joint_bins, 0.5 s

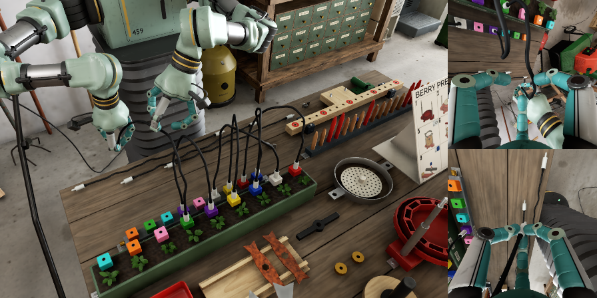R joints 90 51 -92 121 -124 113 58, 399 -238 187, -10 -3 -99, -91 41 7, 7, tips 0 -13 144, 9 5 144, -10 7 144. L joints 84 1 -63 75 -128 106 -10, 529 -144 307, 1 -47 -88, 68 -65 35, 42, tips 0 29 133, 25 -14 132, -25 -14 133. Torso joints 369. Base. Camera 1109 -311 802, -62 36 -70, 50 86 0

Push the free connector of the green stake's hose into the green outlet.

105 134 141 115 98 95 170 38 128 128 127 128 128 128 128 128 128 140 147 132 140 140 141 122 76 128 128 128 128 128 128 128 128 128 128 128 128 128
